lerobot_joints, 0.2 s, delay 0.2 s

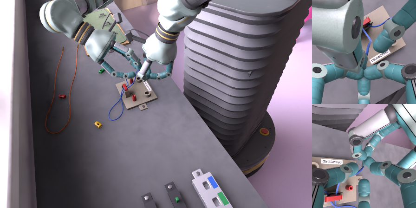R joints 56 39 -52 89 -106 113 142, 442 -124 116, -39 65 -65, 73 65 21, 21, tips 0 -18 147, 16 9 147, -16 9 147. L joints 107 2 -124 115 -128 49 -2, 419 -91 83, 23 -32 -92, -44 -88 20, 1, tips 0 9 132, 8 -4 132, -7 -4 132. Torso joints 302. Base. Camera 753 303 527, -44 -50 -74, -68 73 -8
{"right_j1.pos": 55.7, "right_j2.pos": 38.7, "right_j3.pos": -51.9, "right_j4.pos": 89.4, "right_j5.pos": -105.6, "right_j6.pos": 113.3, "right_j7.pos": 141.8, "right_grip.pos": 15, "right_thumb_x.pos": 0.0, "right_thumb_y.pos": -18.1, "right_thumb_z.pos": 146.8, "right_index_x.pos": 16.0, "right_index_y.pos": 9.3, "right_index_z.pos": 146.9, "right_middle_x.pos": -15.9, "right_middle_y.pos": 9.3, "right_middle_z.pos": 146.6, "left_j1.pos": 107.2, "left_j2.pos": 2.5, "left_j3.pos": -124.2, "left_j4.pos": 115.2, "left_j5.pos": -127.6, "left_j6.pos": 48.7, "left_j7.pos": -1.6, "left_grip.pos": 1, "left_thumb_x.pos": 0.0, "left_thumb_y.pos": 8.9, "left_thumb_z.pos": 132.3, "left_index_x.pos": 8.0, "left_index_y.pos": -4.3, "left_index_z.pos": 132.3, "left_middle_x.pos": -6.6, "left_middle_y.pos": -3.9, "left_middle_z.pos": 132.2, "t1.pos": 301.8, "forward.pos": 0.0, "left.pos": 0.0, "turn_left.pos": 0.0}

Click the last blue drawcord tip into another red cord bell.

{"right_j1.pos": 53.9, "right_j2.pos": 38.1, "right_j3.pos": -51.4, "right_j4.pos": 91.4, "right_j5.pos": -106.3, "right_j6.pos": 111.5, "right_j7.pos": 145.1, "right_grip.pos": 15, "right_thumb_x.pos": 0.0, "right_thumb_y.pos": -18.4, "right_thumb_z.pos": 146.8, "right_index_x.pos": 16.0, "right_index_y.pos": 9.4, "right_index_z.pos": 146.9, "right_middle_x.pos": -16.0, "right_middle_y.pos": 9.4, "right_middle_z.pos": 146.6, "left_j1.pos": 107.2, "left_j2.pos": 2.5, "left_j3.pos": -124.2, "left_j4.pos": 115.2, "left_j5.pos": -127.6, "left_j6.pos": 48.7, "left_j7.pos": -1.6, "left_grip.pos": 0, "left_thumb_x.pos": 0.0, "left_thumb_y.pos": 6.7, "left_thumb_z.pos": 131.4, "left_index_x.pos": 5.9, "left_index_y.pos": -2.2, "left_index_z.pos": 130.3, "left_middle_x.pos": -3.6, "left_middle_y.pos": -1.9, "left_middle_z.pos": 130.4, "t1.pos": 301.8, "forward.pos": 0.1, "left.pos": 0.2, "turn_left.pos": 0.0}
